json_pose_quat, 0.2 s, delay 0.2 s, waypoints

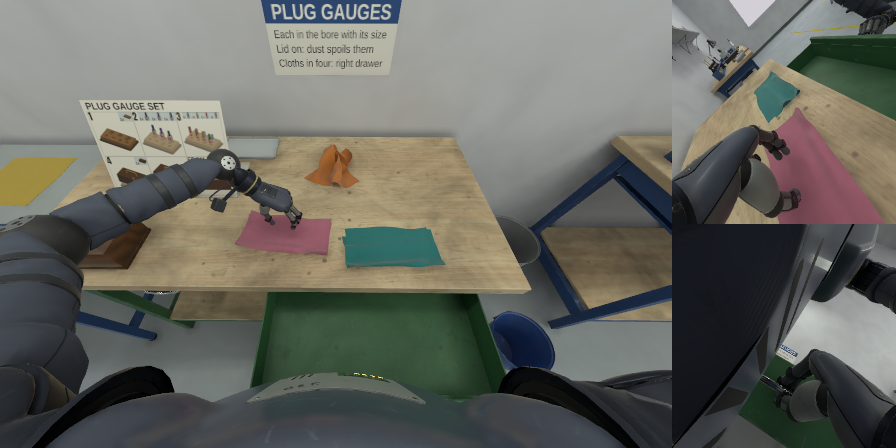R 47 -109 795, 89 28 -36, 34 11 93, 0, tips 17 42 123, 25 57 127, 6 46 121, -10 43 56, -22 42 51. L 514 159 953, -1 -1 -100, 11 99 -1, 49, tips 14 -15 124, 24 -79 125, 7 -79 125, -10 -40 66, -22 -39 59. Base. Head 0 54. Camera 123 0 1493, 58 0 -81, 0 -100 0
{"right": {"position": [0.047, -0.109, 0.795], "rotation": [0.335, 0.487, 0.664, 0.458], "gripper": 0.000, "thumb": [0.017, 0.042, 0.123], "index": [0.025, 0.057, 0.127], "middle": [0.006, 0.046, 0.121], "ring": [-0.010, 0.043, 0.056], "little": [-0.022, 0.042, 0.051]}, "left": {"position": [0.514, 0.159, 0.953], "rotation": [0.003, -0.056, -0.998, 0.006], "gripper": 0.049, "thumb": [0.014, -0.015, 0.124], "index": [0.024, -0.079, 0.125], "middle": [0.007, -0.079, 0.125], "ring": [-0.010, -0.040, 0.066], "little": [-0.022, -0.039, 0.059]}, "base": [0.000, 0.000, 0.000], "head": [0.002, 0.949]}

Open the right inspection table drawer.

{"right": {"position": [0.046, -0.108, 0.794], "rotation": [0.335, 0.486, 0.666, 0.457], "gripper": 0.015, "thumb": [0.015, 0.026, 0.124], "index": [0.024, 0.069, 0.125], "middle": [0.009, 0.063, 0.123], "ring": [-0.010, 0.042, 0.058], "little": [-0.021, 0.040, 0.053]}, "left": {"gripper": 0.048, "thumb": [0.015, -0.015, 0.124], "index": [0.024, -0.077, 0.125], "little": [-0.021, -0.040, 0.058]}}
